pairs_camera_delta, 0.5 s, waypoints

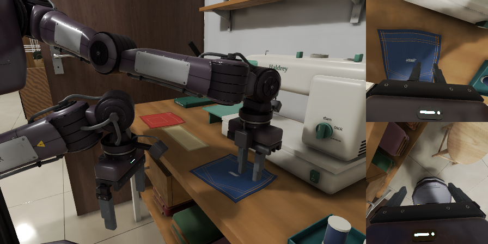R -121 174 484, 1 94 34, -30 33 -89, 110. L 157 117 529, 1 94 35, 60 27 -75, 30. Camera 1087, -1 -94 -34

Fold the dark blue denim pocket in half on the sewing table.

R: position x=+0 y=+1 z=+0 | L: position x=+2 y=+9 z=-1 rotation rx=-0.3 ry=+0.5 rz=+0.0
